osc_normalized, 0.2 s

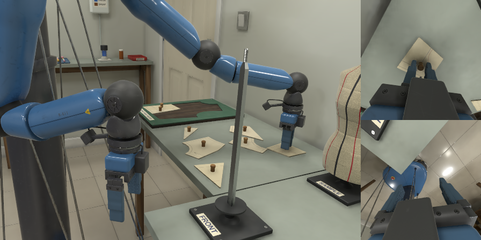R 260 -240 73, 0 0 -100, 0 -100 0, 94. L 662 306 23, 0 0 -100, -37 -93 0, 25. Base. Camera 470 -786 456, -17 93 -32, 98 19 3

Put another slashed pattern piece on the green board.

[0.000, 0.000, 0.000, 0.000, 0.000, 0.000, -1.00, 0.000, 0.000, 0.000, 0.000, 0.000, 0.000, 1.00, 0.000, 0.000, 0.000]
